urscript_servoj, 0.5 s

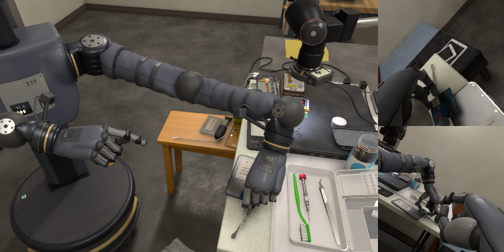R joints 97 24 -86 112 -135 37 -114, 490 148 136, 22 54 -81, 54 63 56, 0, tips 33 78 94, 29 110 121, 5 40 64, -10 38 59, -22 37 54. L joints 77 39 -38 40 82 -92 -64, 665 394 11, 0 0 -100, -51 86 0, 22, tips 16 -21 106, 17 -72 107, 7 -44 67, -10 -41 60, -22 -40 55. Torso joints 393. Camera 960 58 624, -65 36 -66, 50 86 -2
servoj([1.6861, 0.4142, -1.5001, 1.9589, -2.3488, 0.6525, -1.9916]) # right
rq_move(255) # right
set_thumb([0.033, 0.078, 0.094]) # right
set_index([0.029, 0.110, 0.121]) # right
set_middle([0.005, 0.040, 0.064]) # right
set_ring([-0.010, 0.038, 0.059]) # right
set_little([-0.022, 0.037, 0.054]) # right
servoj([1.3387, 0.6726, -0.6555, 0.6897, 1.4337, -1.6120, -1.1228]) # left
rq_move(196) # left
set_thumb([0.016, -0.021, 0.106]) # left
set_index([0.017, -0.072, 0.107]) # left
set_middle([0.007, -0.044, 0.067]) # left
set_ring([-0.010, -0.041, 0.060]) # left
set_little([-0.022, -0.040, 0.055]) # left
set_torso([0.393])

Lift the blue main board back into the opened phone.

servoj([1.6880, 0.4141, -1.4998, 1.9585, -2.3466, 0.6527, -1.9922]) # right
set_thumb([0.033, 0.078, 0.095]) # right
set_index([0.029, 0.109, 0.121]) # right
set_little([-0.022, 0.037, 0.055]) # right
servoj([1.1940, 0.8221, -0.6553, 1.0608, 1.4035, -1.4389, -0.6309]) # left
rq_move(235) # left
set_thumb([0.016, -0.024, 0.105]) # left
set_index([0.017, -0.068, 0.106]) # left
set_little([-0.021, -0.040, 0.055]) # left
